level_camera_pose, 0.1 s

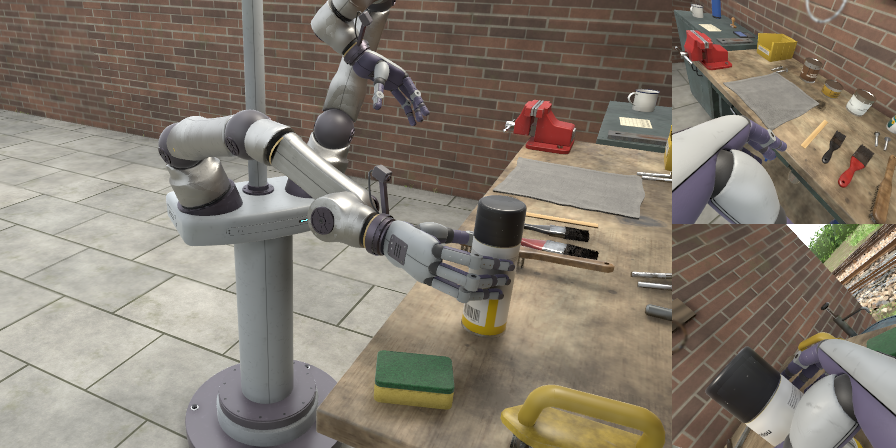R 230 357 707, 99 11 1, 1 -1 -100, 82, tips 17 4 137, 27 102 138, 5 102 137, -16 103 134. L 147 260 1213, 22 68 -70, -84 -24 -49, 106, tips 17 12 136, 28 -115 137, 6 -116 138, -18 -116 134. Camera 473, 1 41 91, 100 -3 0
R557589427599511501501499400082t500500500i500500500m500500500r500500500 L537565553522568430416476451106t500500500i500500500m500500500r500500500

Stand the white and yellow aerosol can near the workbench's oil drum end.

R558589427599510501501499400086t500497499i500501500m500501500
